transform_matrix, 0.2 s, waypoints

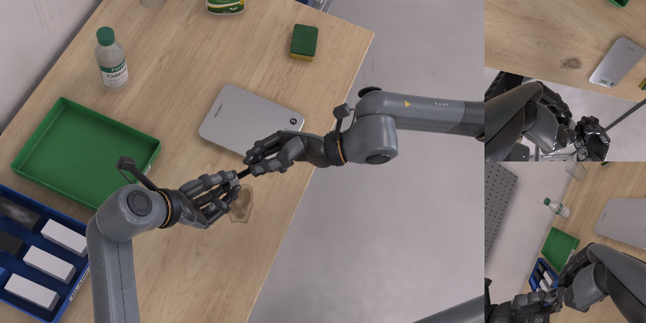R 486 202 272, -19 97 -14, 79 7 -61, 7, tips 17 37 122, 25 61 124, 6 61 123, -14 43 57. L 472 258 269, 23 -97 0, 18 4 98, 16, tips 17 -31 123, 25 -65 125, 6 -61 124, -14 -43 56. Camera 88 456 1223, 39 -22 -89, -35 -93 8
right matrix: 0.578 0.792 -0.194 0.486 0.229 0.071 0.971 0.202 0.783 -0.606 -0.141 0.272; gripper: 0.007; thumb: 0.017 0.037 0.122; index: 0.025 0.061 0.124; middle: 0.006 0.061 0.123; ring: -0.014 0.043 0.057
left matrix: 0.956 0.181 0.229 0.472 0.225 0.042 -0.974 0.258 -0.186 0.983 0.000 0.269; gripper: 0.016; thumb: 0.017 -0.031 0.123; index: 0.025 -0.065 0.125; middle: 0.006 -0.061 0.124; ring: -0.014 -0.043 0.056

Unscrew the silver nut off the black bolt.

right matrix: 0.809 0.540 -0.234 0.487 0.271 0.012 0.963 0.203 0.522 -0.842 -0.137 0.272; gripper: 0.000; thumb: 0.021 0.058 0.113; index: 0.025 0.050 0.119; middle: 0.005 0.052 0.119; ring: -0.013 0.043 0.057
left matrix: 0.968 0.103 0.228 0.472 0.227 0.027 -0.974 0.258 -0.107 0.994 0.003 0.269; gripper: 0.019; thumb: 0.017 -0.029 0.123; index: 0.025 -0.066 0.125; middle: 0.006 -0.064 0.124; ring: -0.013 -0.042 0.057
